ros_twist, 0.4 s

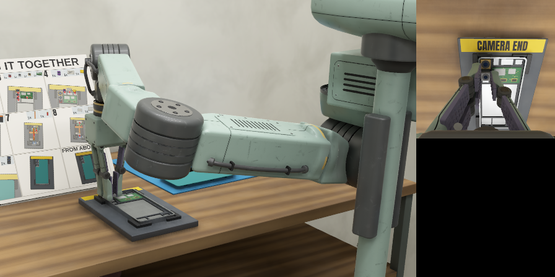R 645 185 45, 0 0 -100, -19 -98 0, 13. Base. Camera -332 943 477, 67 -70 -26, -72 -69 3

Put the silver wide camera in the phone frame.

twist: {linear: {x: 0.000, y: 0.000, z: -0.003}, angular: {x: -0.02, y: -0.02, z: -0.01}}
gripper: {position: 0.010}
cmd_vel: {linear: {x: 0.000, y: 0.000}, angular: {z: 0.000}}
